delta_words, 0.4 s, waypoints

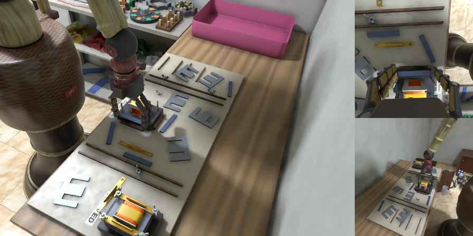R -127 637 603, 0 100 0, -91 0 42, 103. Base. Camera 692, 3 72 69, 100 -4 0

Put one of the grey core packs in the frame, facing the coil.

R up 8 near 2 tipaway 0 open 3 B500500500
